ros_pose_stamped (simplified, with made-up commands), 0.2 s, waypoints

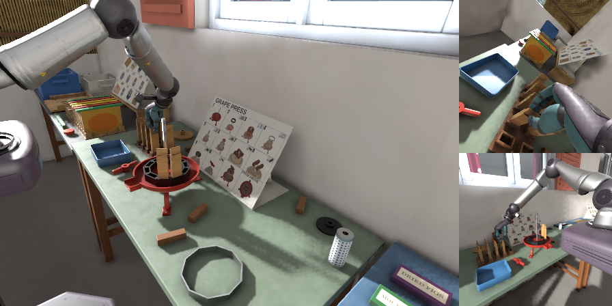R 558 272 135, 0 4 -100, -4 100 4, 9, tips 15 34 124, 23 59 125, 6 58 126, -10 40 66, -21 39 59. Base. Camera 160 -728 569, 56 69 -46, 79 -61 5
pose: {position: {x: 0.5581, y: 0.2715, z: 0.1355}, orientation: {x: 0.018, y: -1.000, z: -0.021, w: 0.001}}
gripper: {position: 0.0095}
thumb: {thumb_x: 0.0148, thumb_y: 0.0341, thumb_z: 0.1243}
index: {index_x: 0.0233, index_y: 0.0588, index_z: 0.1255}
middle: {middle_x: 0.0061, middle_y: 0.0583, middle_z: 0.1258}
ring: {ring_x: -0.0099, ring_y: 0.0401, ring_z: 0.0663}
little: {little_x: -0.0215, little_y: 0.0391, little_z: 0.0595}
base: {forward: 0.0000, left: 0.0000, turn_left: 0.000}

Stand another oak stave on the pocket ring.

pose: {position: {x: 0.5583, y: 0.2713, z: 0.1335}, orientation: {x: 0.019, y: -1.000, z: -0.022, w: 0.002}}
gripper: {position: 0.0023}
thumb: {thumb_x: 0.0148, thumb_y: 0.0381, thumb_z: 0.1243}
index: {index_x: 0.0233, index_y: 0.0538, index_z: 0.1255}
middle: {middle_x: 0.0061, middle_y: 0.0523, middle_z: 0.1248}
little: {little_x: -0.0216, little_y: 0.0394, little_z: 0.0590}
base: {forward: 0.0000, left: -0.0001, turn_left: 0.000}
